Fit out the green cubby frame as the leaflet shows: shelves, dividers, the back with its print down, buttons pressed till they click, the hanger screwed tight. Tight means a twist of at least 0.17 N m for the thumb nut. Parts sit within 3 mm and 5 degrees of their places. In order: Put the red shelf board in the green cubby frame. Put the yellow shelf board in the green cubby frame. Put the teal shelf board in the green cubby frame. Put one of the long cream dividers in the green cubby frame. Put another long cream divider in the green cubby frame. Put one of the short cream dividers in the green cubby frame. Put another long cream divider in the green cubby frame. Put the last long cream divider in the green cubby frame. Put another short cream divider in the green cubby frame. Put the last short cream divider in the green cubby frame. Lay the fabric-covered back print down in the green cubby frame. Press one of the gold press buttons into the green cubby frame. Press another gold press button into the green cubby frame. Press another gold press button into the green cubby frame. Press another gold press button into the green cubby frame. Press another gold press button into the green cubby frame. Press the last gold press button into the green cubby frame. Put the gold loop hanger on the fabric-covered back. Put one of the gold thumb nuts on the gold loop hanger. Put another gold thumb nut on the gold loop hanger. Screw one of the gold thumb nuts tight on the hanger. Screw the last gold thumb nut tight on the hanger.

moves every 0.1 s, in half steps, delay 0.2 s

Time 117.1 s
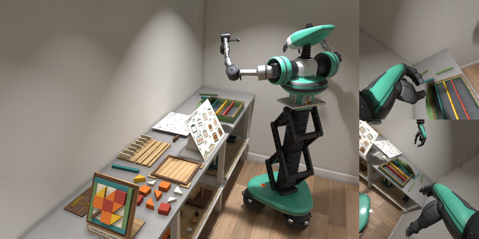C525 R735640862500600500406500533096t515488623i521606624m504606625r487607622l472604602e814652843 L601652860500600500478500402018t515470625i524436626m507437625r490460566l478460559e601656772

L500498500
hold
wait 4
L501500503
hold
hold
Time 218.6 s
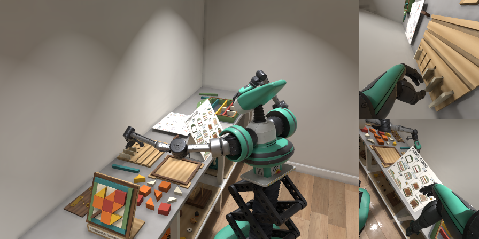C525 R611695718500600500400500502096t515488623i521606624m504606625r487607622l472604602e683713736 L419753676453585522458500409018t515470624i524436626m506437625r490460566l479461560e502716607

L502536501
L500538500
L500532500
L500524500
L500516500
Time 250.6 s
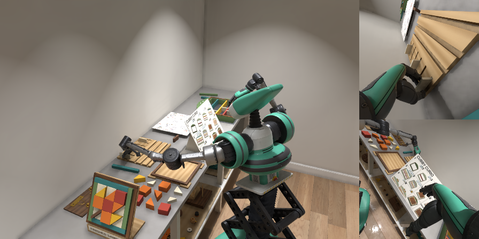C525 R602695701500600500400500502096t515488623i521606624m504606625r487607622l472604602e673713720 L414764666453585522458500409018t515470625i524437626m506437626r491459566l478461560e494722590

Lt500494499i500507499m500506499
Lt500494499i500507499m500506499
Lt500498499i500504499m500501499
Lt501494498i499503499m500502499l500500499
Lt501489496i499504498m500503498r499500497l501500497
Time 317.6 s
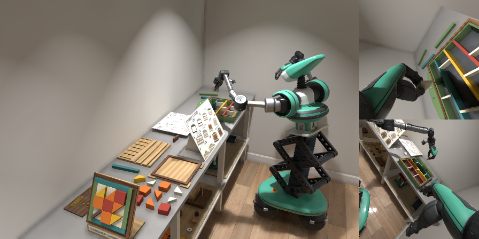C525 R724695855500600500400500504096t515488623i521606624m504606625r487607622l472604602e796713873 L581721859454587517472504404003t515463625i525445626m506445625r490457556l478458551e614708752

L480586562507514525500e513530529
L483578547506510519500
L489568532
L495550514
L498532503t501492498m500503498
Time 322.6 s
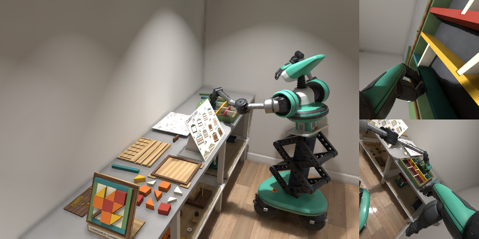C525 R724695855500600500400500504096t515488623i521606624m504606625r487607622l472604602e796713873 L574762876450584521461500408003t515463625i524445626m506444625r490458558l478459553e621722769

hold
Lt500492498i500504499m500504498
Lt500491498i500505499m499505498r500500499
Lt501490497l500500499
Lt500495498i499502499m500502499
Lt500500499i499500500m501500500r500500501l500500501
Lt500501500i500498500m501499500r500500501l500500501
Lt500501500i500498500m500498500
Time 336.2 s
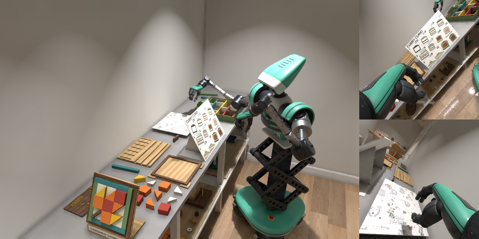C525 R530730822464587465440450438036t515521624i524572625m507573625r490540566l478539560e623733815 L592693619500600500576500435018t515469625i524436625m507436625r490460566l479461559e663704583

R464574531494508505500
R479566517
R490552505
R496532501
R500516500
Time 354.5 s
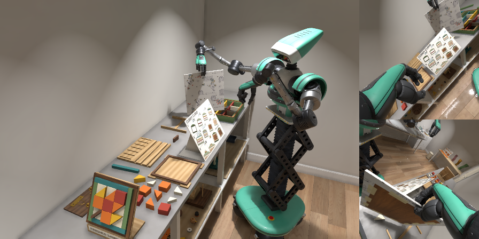C525 R547664788500600500504500400001t514538624i524553626m506554624r490543556l478542551e612660815 L592651619500600500576500435018t515469625i524436625m507436625r490460566l479461559e662665591

hold
hold
R502496501 L502498499
B499498496
B497491485
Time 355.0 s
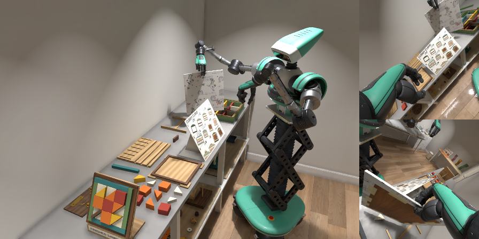C525 R547664788500600500504500400001t514538624i524553626m506554624r490543556l478542551e612659815 L591651619501600500576500435018t515469625i524436625m507436625r490460566l479461559e661665592

B494483469
B491474454
B488467441
Rt503516495m500495498 B486461431
B485459425
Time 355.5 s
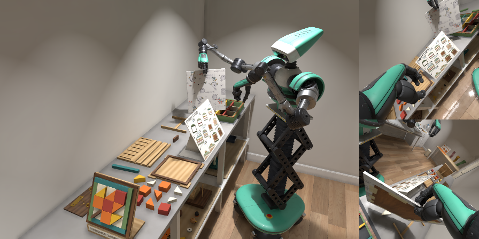C525 R553664803500600500496500400001t514537624i524553626m506554624r490543556l478542551e621659826 L585652631501600501571500429018t515469625i524436625m507436625r490460566l479461559e653665600

B484458423
B484459425
B485462430
B488466439
B490472451
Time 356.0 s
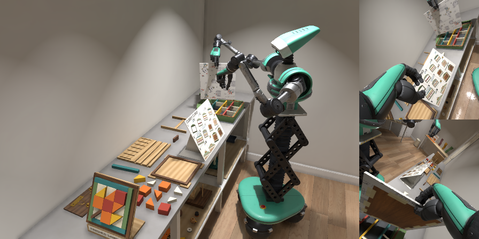C525 R584664856500600500471500404001t514538624i524553626m506554625r490543556l478542551e655659859 L571651682501600500550499414018t515469625i524436625m507436625r490460566l479461559e628665633

B494481466
B497490482
hold
hold
hold
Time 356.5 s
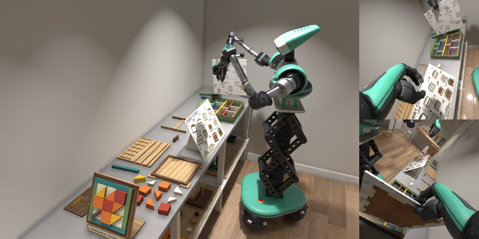C525 R610664883499600499457499410001t514538625i524553626m506554625r490543556l478542551e679659875 L570650713500600499536499407018t515469625i524436625m507436625r490460566l479461559e618665655

hold
hold
hold
hold
hold
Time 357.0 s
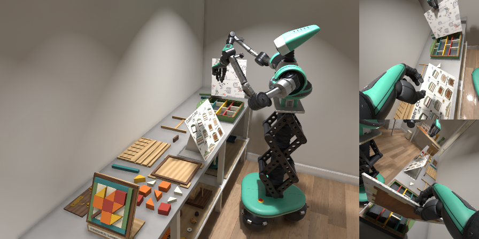C525 R609664882500600500457500410001t514538625i524553626m506554625r490543556l478542551e679659875 L570651712500600500536500407018t515469625i524436625m507436625r490460566l479461559e618665655

hold
hold
R500498500
R500500500e504496501
R497502496e509492502
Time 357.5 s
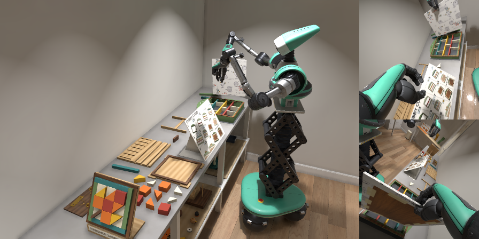C525 R609664882500600500457500410001t514538625i524553626m506554625r490543556l478542551e679659875 L569651711500600500537500407018t515469625i524436625m507436625r490460566l479461559e618665655

R495504495500502500500e509494502
R492506493e511494502
R492508493500504500500
R490510492500504500500
R490512492500504500500e504500501
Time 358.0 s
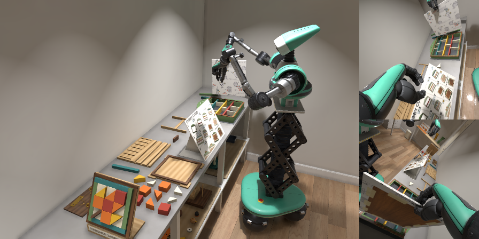C525 R608665881500600500456500410001t514538625i524553626m506554625r490543556l478542551e680658875 L570651712500600500536500407018t515469625i524436625m507436625r490460566l479461559e618665655

R488514490500504500500e504500501
R485514489500504500500e500502500
R485516489500504500500
R488514490500504500500
R490510492500504500500
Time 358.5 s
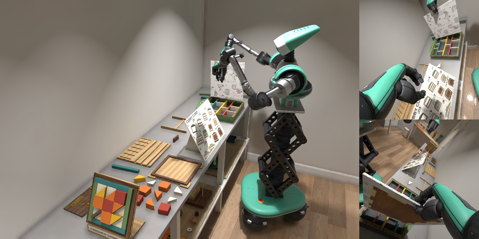C525 R605669879500600500453500412001t514538625i524553626m506554625r490543556l478542551e681658876 L570651712500600500537500407018t515469625i524436625m507436625r490460566l479461559e618665655

R490508492
R492506493500502500500
R495506495500502500500
R497502496
R498500498
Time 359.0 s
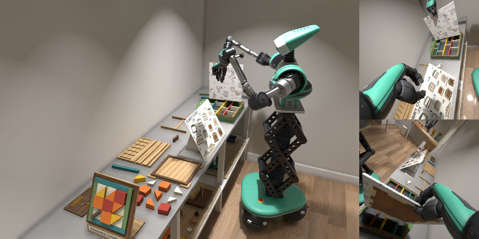C525 R602672877500600500451500413001t514538625i524553626m506554625r490543556l478542551e681659875 L570651712500600500537500407018t515469625i524436625m507436625r490460566l479461559e618665655

hold
R500498498
hold
hold
hold
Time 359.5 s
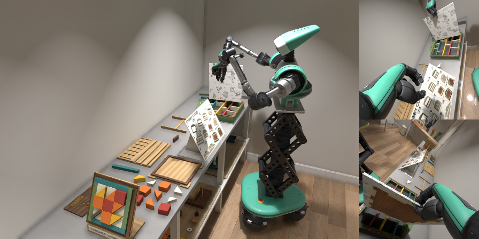C525 R601673876500600500450500413001t514538625i524553626m506554625r490543556l478542551e681660875 L570651712500600500537500407018t515469625i524436625m507436625r490460566l479461559e618665655

hold
Rt503515494m500493496
R502498500
hold
R502498500
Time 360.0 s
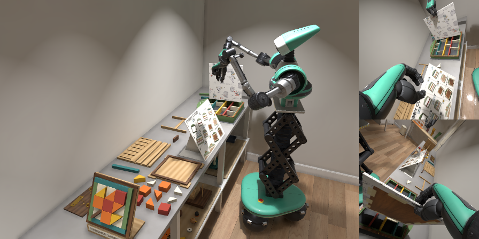C525 R601673876500600500450500413001t514538625i524553626m506554625r490543556l478542551e681660875 L570651712500600500537500407018t515469625i524436625m507436625r490460566l479461559e618665655

hold
R502498500m499495498
hold
hold
R502496502
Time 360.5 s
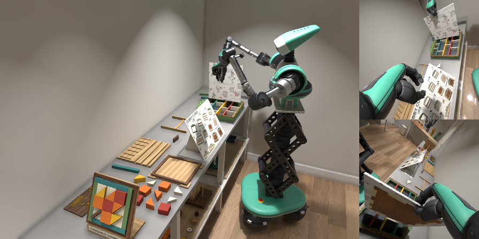C525 R601673876500600500450500413001t515538624i524553626m507554624r490543556l478542551e681660875 L570651712500600500537500407018t515469625i524436625m507436625r490460566l479461559e618665655

R505498503
R505498503
R507498505
R508498507
R510500508
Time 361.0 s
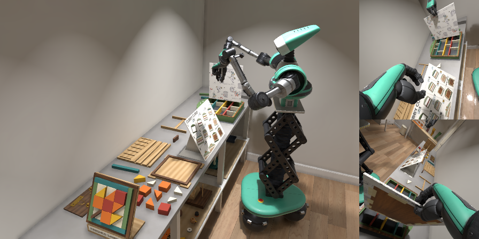C525 R602673877500600500450500413001t515538624i524553626m506554625r490543556l478542551e682660875 L570651712500600500537500407018t515469625i524436625m507436625r490460566l479461559e618665655

R512500510
R513500512
R513498512
R513500512
R512500510
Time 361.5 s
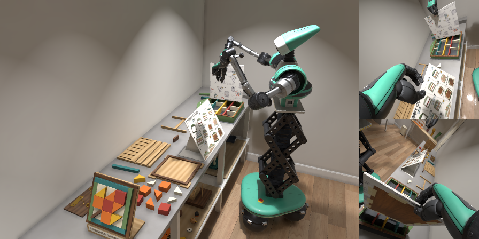C525 R604674879500600500450500413001t515538624i524553626m506554625r490543556l478542551e684659876 L570651712500600500537500407018t515469625i524436625m507436625r490460566l479461559e618665655

R509500506
R507498505
R505498505
R505498503
hold
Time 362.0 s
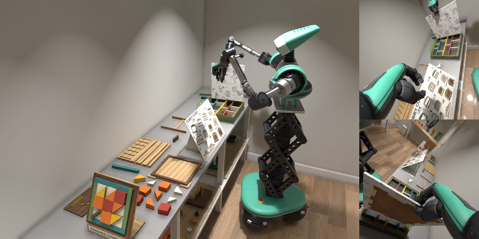C525 R607674882500600500450500413001t515538624i524553626m506554625r490543556l478542551e686659876 L570651712500600500537500407018t515469625i524436625m507436625r490460566l479461559e618665655

R502496500
hold
hold
hold
R500502498
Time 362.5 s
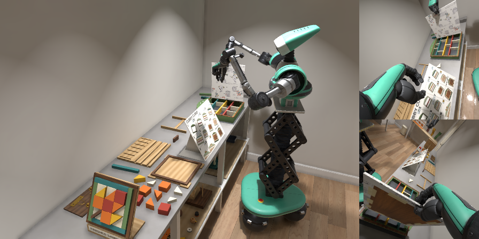C525 R607674882500600500450500413001t515538624i524553626m506554625r490543556l478542551e686659876 L570651712500600500537500407018t515469625i524436625m507436625r490460566l479461559e618665655

R500504498
R502506498
R502506500
R502510500
R500512500
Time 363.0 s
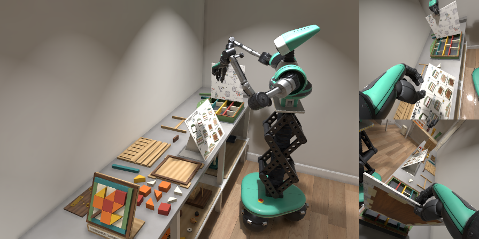C525 R607675882500600500450500413001t515538624i524553626m506554625r490543556l478542551e687659877 L570651712500600500537500407018t515469625i524436625m507436625r490460566l479461559e618665655

R494508501
R487502505
R483498506
R485496505
R491498504
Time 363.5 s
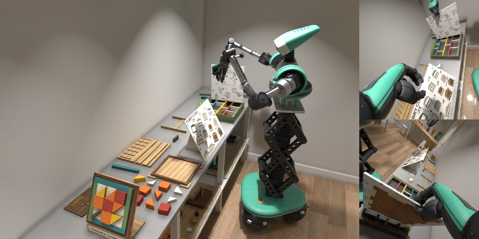C525 R606678883500600500450500413001t515538624i524553626m506554625r490543556l478542551e686660876 L570651712500600500537500407018t515469625i524436625m507436625r490460566l479461559e618665655

Rt503515495m499494497
R502502500
R502504500
R505504497
R507504496
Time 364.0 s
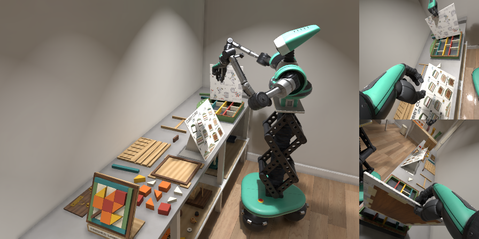C525 R604678884500600500450500413001t515538624i524553626m506554625r490543556l478542551e683660876 L570651712500600500537500407018t515469625i524436625m507436625r490460566l479461559e618665655

R509504496
R509504496
R509502496
R509502496
R507500496
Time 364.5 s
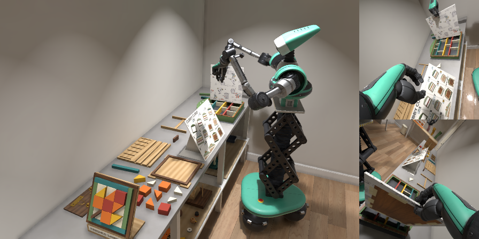C525 R606679883500600500450500413001t515538624i524553626m506554624r490543556l478542551e686660876 L570651711500600500537500407018t515469625i524436625m507436625r490460566l479461559e618665655

hold
hold
hold
R493498487502500498500
R486498472504500497500
R473500450509498494500
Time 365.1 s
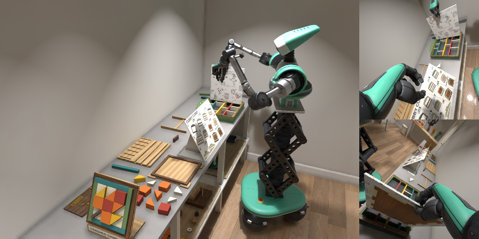C525 R607680882500600500450500413001t515538624i524553626m506554624r490543556l478542551e688660877 L570651712500600500537500407018t515469625i524436625m507436625r490460566l479461559e618665655

R465504432512498491500
R459508419514496491500
R458514415514496491500e459508488
R457522413514496491500e454510485
R460528414515498493500
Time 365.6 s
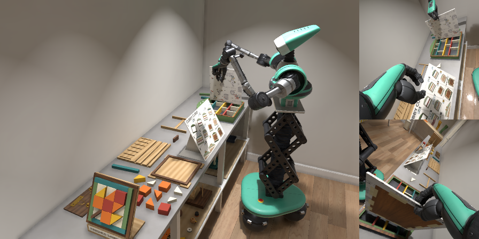C525 R600681870505600508452510413001t515538624i524553626m505554624r490543556l478542551e681662875 L570651712500600500537500407018t515469625i524436625m507436625r490460566l479461559e618665655

R460536416515498493500
R463540420515496493500
R464546424515496493500
R466552425515496493500
R467558429515498493500t502514495i497490496m500494497
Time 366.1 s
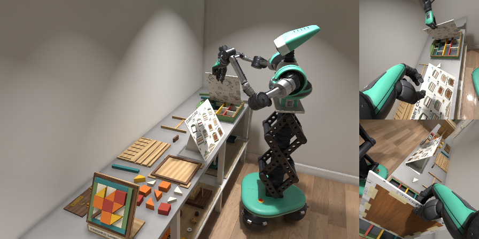C525 R590689849512597522455525414001t515538624i525553626m505554625r490543556l478542551e668666870 L570651711500600500537500407018t515469625i524436625m507436625r490460566l479461559e618665655

R468562433513498493500
R470566437513498493500
R471570439513498493500
R474574442513498495500
R475576448511500496500
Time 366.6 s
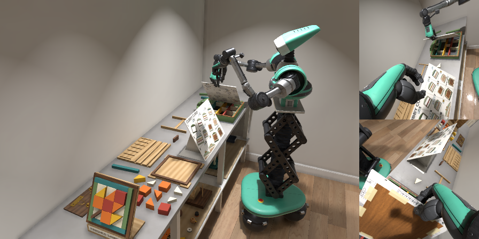C525 R582703831518592535460539417001t515538624i524554626m506555625r490543556l478542551e656671860 L570651711500600500537500407018t515469625i524436625m507436625r490460566l479461559e618665655

R478576455509500496500
R482572461509500496500
R485566468508500498500
R489560476506500499500
R490556480504500499500
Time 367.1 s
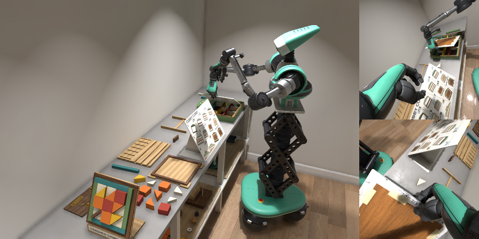C525 R576722819523586545462551422003t515538624i525556626m506555625r490543556l478542551e647677849 L570651711500600500537500407018t515469625i524436625m507436625r490460566l479461559e618665655

R492554481504498497500
R492554483504498497500
R493554485504500499500
R493556487502500500500
R494556489502500500500t501515495
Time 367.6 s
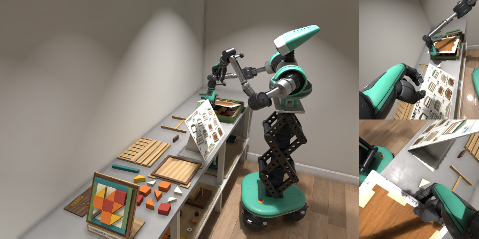C525 R573736814525582551464557426004t515537624i525558627m506555626r490543556l478542551e643681841 L570651711500600500537500407018t515469625i524436625m507436625r490460566l479461559e618665655

R496554491502498500500
R496548493502498500500
R497538495e497504486
R499526496t500511497i497487496m500494497
R500512498t500504499i499495499m500498499
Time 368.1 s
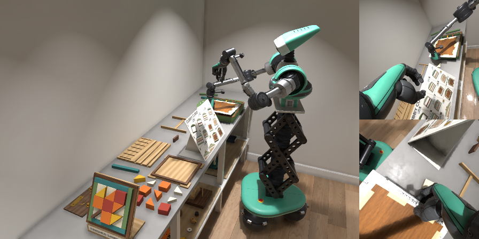C525 R572750811527579555465561429006t515537624i526560627m506556626r490543556l478542551e641685834 L570651711500600500537500407018t515469625i524436625m507436625r490460566l479461559e618665655

R500504500496500501500t500500499i499500500m500500499
Rt500499500i499500500m500501500
Rt500498500i499500499m500501499
Rt500498500i500501499m500501499
Rt500494500i499505499m499505499r500499502l500499501
